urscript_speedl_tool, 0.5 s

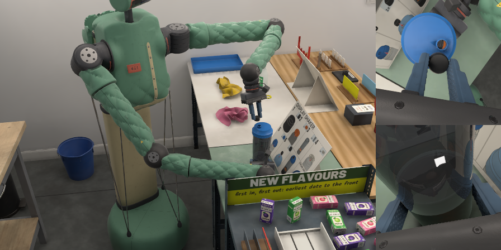R 306 1244 1638, 6 34 94, 100 0 -6, 78. L 278 991 1654, 15 94 -29, -89 0 -45, 26. Base. Camera 2074, -2 53 85, 100 4 0

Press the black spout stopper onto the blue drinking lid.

speedl(in_tool([0.000, 0.000, 0.001, 0.00, 0.00, 0.00]), a=5) # right
rq_move(87) # right
speedl(in_tool([0.016, 0.002, 0.012, 0.00, 0.00, 0.00]), a=5) # left
rq_move(224) # left
set_base([0.000, 0.000, 0.000])
